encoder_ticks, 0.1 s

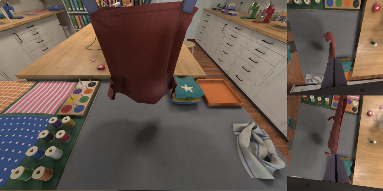R joints 141 22 -104 64 -45 101 -44, 467 -100 1229, 12 23 -97, 99 0 12, 3. L joints 127 27 -80 67 120 -109 -28, 466 118 1227, 11 -29 -95, 98 16 7, 2. Torso joints 287. Base. Head 0 46. Camera 151 0 1257, 70 0 -72, 0 -100 0
3648,2296,869,2773,1536,3202,1551,3,3498,2355,1143,2806,3414,804,1733,2,287,0,0,2048,2047,2568

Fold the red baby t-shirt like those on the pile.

3648,2281,861,2765,1528,3217,1547,2,3513,2354,1110,2810,3425,807,1694,0,287,0,0,2048,2047,2570
